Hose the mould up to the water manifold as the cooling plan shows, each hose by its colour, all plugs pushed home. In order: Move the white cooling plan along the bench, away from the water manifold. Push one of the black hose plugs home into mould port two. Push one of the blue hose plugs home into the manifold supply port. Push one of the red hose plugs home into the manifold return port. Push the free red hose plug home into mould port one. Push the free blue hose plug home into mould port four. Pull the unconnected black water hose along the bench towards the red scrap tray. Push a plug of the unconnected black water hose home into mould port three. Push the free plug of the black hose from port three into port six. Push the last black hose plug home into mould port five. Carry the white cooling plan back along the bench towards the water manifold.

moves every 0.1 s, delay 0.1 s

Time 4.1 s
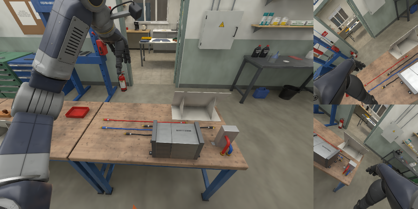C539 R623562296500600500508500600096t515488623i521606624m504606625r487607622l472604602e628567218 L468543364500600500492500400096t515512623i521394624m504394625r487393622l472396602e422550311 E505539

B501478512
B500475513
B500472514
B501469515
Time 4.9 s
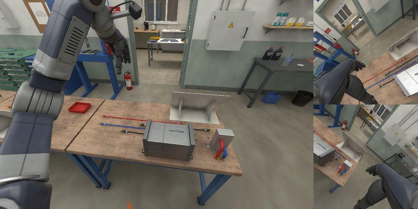C539 R623562296500600500508500600096t515488623i521606624m504606625r487607622l472604602e627567218 L468543364500600500492500400096t515512623i521394624m504394625r487393622l472396602e421549311 E505539

B501457521
B501455523
B501453525
B501450526
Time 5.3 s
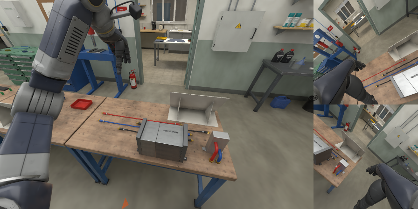C539 R623562296500600500508500600096t515488623i521606624m504606625r487607622l472604602e629567219 L468543364500600500492500400096t515512623i521394624m504394625r487393622l472396602e423549310 E505539

B502448526
B502447527
B502445528
B502443529
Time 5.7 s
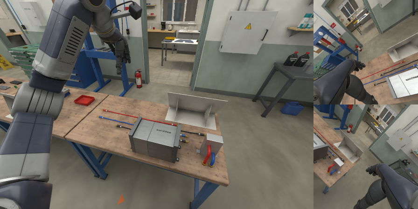C539 R623562296500600500508500600096t515488623i521606624m504606625r487607622l472604602e627567218 L468543364500600500492500400096t515512623i521394624m504394625r487393622l472396602e421550311 E505539

B502441530
B502440531
B502439531
B502438532
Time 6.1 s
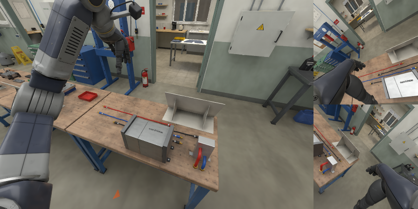C539 R623562296500600500508500600096t515488623i521606624m504606625r487607622l472604602e627567218 L468543364500600500492500400096t515512623i521394624m504394625r487393622l472396602e421550311 E505539

B502437532
B502436533
B502435533
B503434534
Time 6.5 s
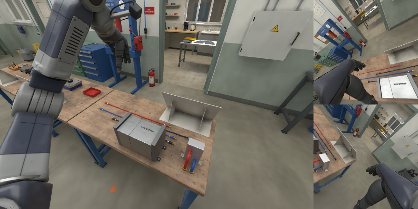C539 R623562296500600500508500600096t515488623i521606624m504606625r487607622l472604602e627567218 L468543364500600500492500400096t515512623i521394624m504394625r487393622l472396602e421550311 E505539

B503433534
B503433534
B502433534
B502433535
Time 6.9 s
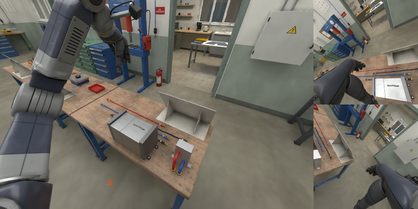C539 R623562296500600500508500600096t515488623i521606624m504606625r487607622l472604602e627567218 L468543364500600500492500400096t515512623i521394624m504394625r487393622l472396602e421550311 E505539

B502432535
B503432534
B503433534
B503434534
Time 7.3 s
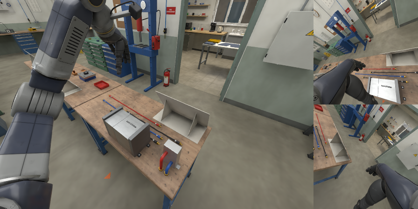C539 R623562296500600500508500600096t515488623i521606624m504606625r487607622l472604602e627567218 L468543364500600500492500400096t515512623i521394624m504394625r487393622l472396602e421550312 E505539

B502434534
B502434534
B502435533
B502436532
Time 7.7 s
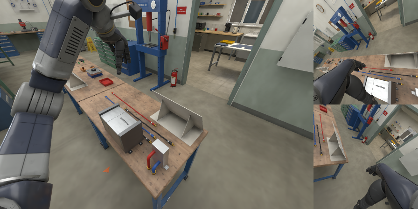C539 R623562296500600500508500600096t515488623i521606624m504606625r487607622l472604602e627567218 L468543364500600500492500400096t515512623i521394624m504394625r487393622l472396602e421550311 E505539

B502437532
B503438532
B503439531
B502441530
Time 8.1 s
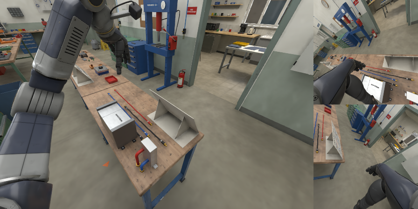C539 R623562296500600500508500600096t515488623i521606624m504606625r487607622l472604602e626567218 L468543364500600500492500400096t515512623i521394624m504394625r487393622l472396602e420550312 E505539

B501442530
B502444529
B502446528
B502448527
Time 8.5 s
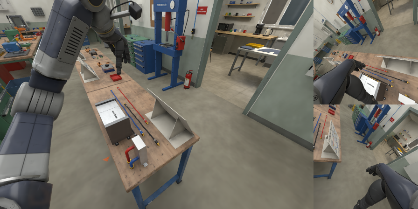C539 R623562296500600500508500600096t515488623i521606624m504606625r487607622l472604602e629567219 L468543364500600500492500400096t515512623i521394624m504394625r487393622l472396602e422550310 E505539

B501449526
B501451525
B501453523
B501455522
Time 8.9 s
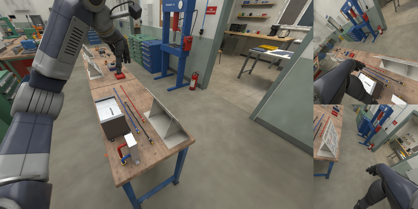C539 R623562296500600500508500600096t515488623i521606624m504606625r487607622l472604602e626567218 L468543364500600500492500400096t515512623i521394624m504394625r487393622l472396602e420550311 E505539

B501458522
B501461521
B501463519
B501465517
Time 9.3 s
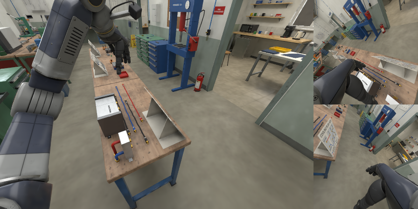C539 R623562296500600500508500600096t515488623i521606624m504606625r487607622l472604602e626567218 L468543364499600500492500400096t515512623i521394624m504394625r487393622l472396602e420550311 E505539

B501468516
B501470515
B500473514
B500476513
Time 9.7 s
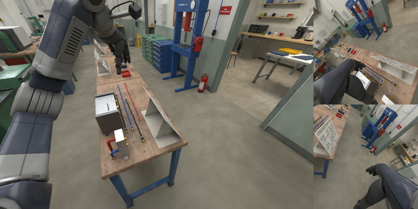C539 R623562296500600500508500600096t515488623i521606624m504606625r487607622l472604602e626567218 L468543364500600500492500400096t515512623i521394624m504394625r487393622l472396602e420550311 E505539

B500479511
B501482509
B500485508
B500487506
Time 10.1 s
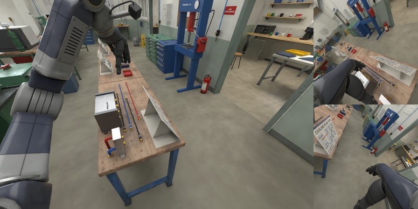C539 R623562296500600500508500600096t515488623i521606624m504606625r487607622l472604602e626567218 L468543363500600500492500400096t515512623i521394624m504394625r487393622l472396602e420550311 E505539

B500490505
B500493503
B500497502
B500499501
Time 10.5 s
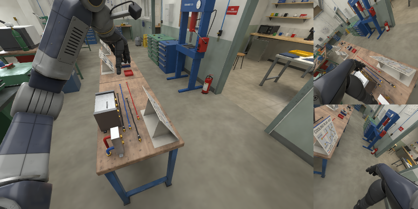C539 R623562296500600500508500600096t515488623i521606624m504606625r487607622l472604602e626567218 L468543363499600500492500400096t515512623i521394624m504394625r487393622l472396602e420550311 E505539

B501497503
B502494506
B502490510
B503487513
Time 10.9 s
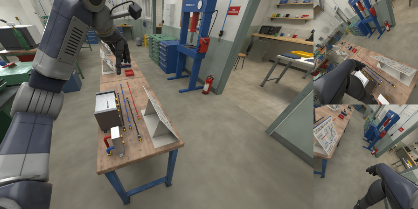C539 R623561296500600500508500600096t515488623i521606624m504606625r487607622l472604602e628567218 L468543364500600500492500400096t515512623i521394624m504394625r487393622l472396602e422550311 E505539

B504483517
B505480520
B505477524
B506474527
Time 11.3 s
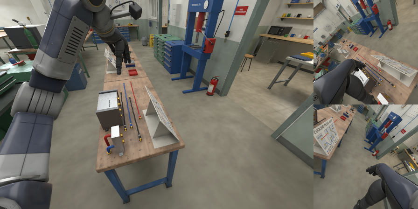C539 R623562296500600500508500600096t515488623i521606624m504606625r487607622l472604602e627567218 L468543364500600500492500400096t515512623i521394624m504394625r487393622l472396602e421549311 E505539

B507471530
B508468533
B508465536
B509462539
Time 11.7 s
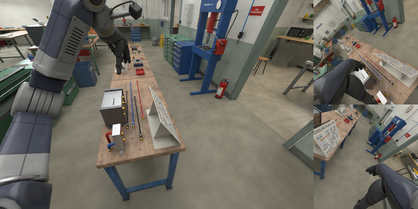C539 R623562296500600500508500600096t515488623i521606624m504606625r487607622l472604602e627567218 L468543364500600500492500400096t515512623i521394624m504394625r487393622l472396602e421550311 E505539

B510459542
B511457545
B512454547
B513452550
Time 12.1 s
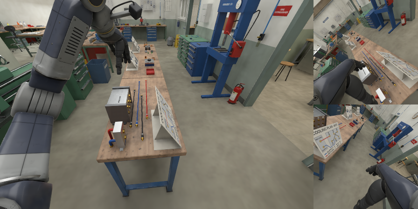C539 R623562296500600500508500600096t515488623i521606624m504606625r487607622l472604602e627567218 L468543364500600500492500400096t515512623i521394624m504394625r487393622l472396602e421550311 E505539

B513450552
B514448554
B515445557
B515443559
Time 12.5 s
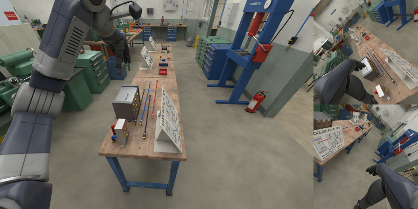C539 R623562297500600500508500600096t515488623i521606624m504606625r487607622l472604602e627567218 L468543364500600500492500400096t515512623i521394624m504394625r487393622l472396602e421550311 E505539

B515442560
B516440561
B517439563
B517438565
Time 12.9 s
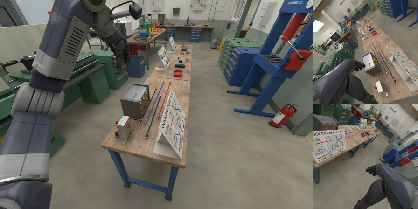C539 R623562297500600500508500600096t515488623i521606624m504606625r487607622l472604602e627567219 L468543364500600500492500400096t515512623i521394624m504394625r487393622l472396602e421550312 E505539

B517437566
B518436566
B518435567
B518435568
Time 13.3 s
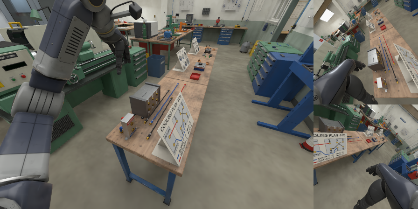C539 R623562297500600500508500600096t515488623i521606624m504606625r487607622l472604602e627567219 L468543364500600500492500400096t515512623i521394624m504394625r487393622l472396602e421550312 E505539

B518434569
B518434568
B518434568
B519435568
